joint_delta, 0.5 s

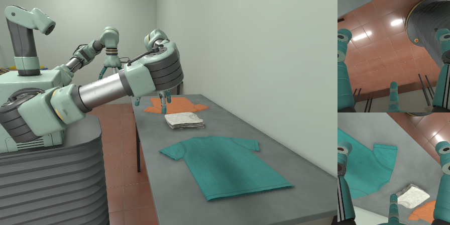R joints 111 21 -83 97 -113 126 125, 451 -54 241, 0 0 -100, 0 100 0, 142, tips 0 -82 147, 71 41 147, -71 41 147. L joints 125 62 -87 122 -111 139 -78, 335 303 265, 0 0 -100, 0 -100 0, 142, tips 0 82 147, 71 -41 147, -71 -41 147. Torso joints 262. Base. Camera 191 -794 473, 37 87 -32, 92 -38 2

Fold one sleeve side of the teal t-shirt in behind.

R502486500495499502506500 L504516494501495503484500 B506396411
